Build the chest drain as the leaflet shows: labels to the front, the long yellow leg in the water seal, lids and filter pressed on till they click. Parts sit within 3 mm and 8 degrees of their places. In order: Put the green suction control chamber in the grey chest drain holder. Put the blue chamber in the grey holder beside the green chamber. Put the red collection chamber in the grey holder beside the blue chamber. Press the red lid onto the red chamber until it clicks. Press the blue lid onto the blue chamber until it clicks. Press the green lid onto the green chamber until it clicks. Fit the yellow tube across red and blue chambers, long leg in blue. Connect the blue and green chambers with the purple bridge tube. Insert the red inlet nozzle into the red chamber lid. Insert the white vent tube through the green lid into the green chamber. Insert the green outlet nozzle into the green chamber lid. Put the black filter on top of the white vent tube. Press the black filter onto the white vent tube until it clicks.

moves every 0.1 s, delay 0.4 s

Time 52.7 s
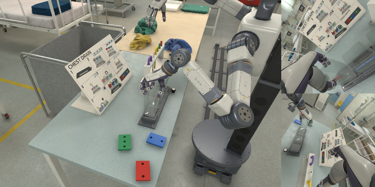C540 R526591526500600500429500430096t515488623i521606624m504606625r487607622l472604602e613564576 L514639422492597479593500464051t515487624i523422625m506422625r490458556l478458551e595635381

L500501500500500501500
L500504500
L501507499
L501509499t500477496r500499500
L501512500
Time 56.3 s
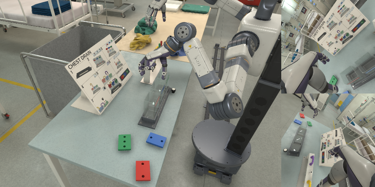C540 R526591526500600500429500430096t515488623i521606624m504606625r487607622l472604602e613564576 L514610422491597479593501464079t515500624i524406625m506406625r490460566l478461560e582622381

hold
B500500501
B500500508
B500500522
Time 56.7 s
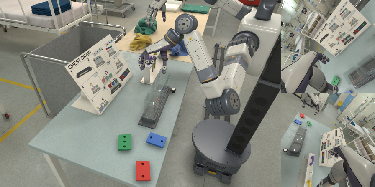C540 R526591526500600500429500430096t515488623i521606624m504606625r487607622l472604602e613564576 L514605422491597479593500464079t515500624i524406625m506406625r490460566l478461560e578617381

B500500537
B500500551
B500500562
B500500570
B500500572
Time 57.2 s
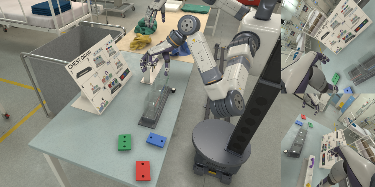C540 R524591521500600500432500427096t515488623i521606624m504606625r487607622l472604602e611564575 L517605417492597478595500468079t515500624i524406625m506406625r490460566l478461560e581617379

B500500572
B500500569
B500500561
B500500552
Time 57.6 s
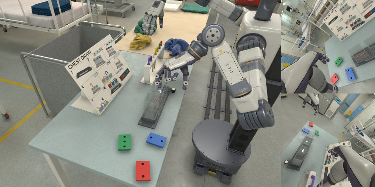C540 R521591493500600500446500416096t515488623i521606624m504606625r487607622l472604602e596564564 L533605390496597478599500486079t515500624i524406625m506406625r490460566l478461560e601617366

B500500539
B500500524
hold
hold
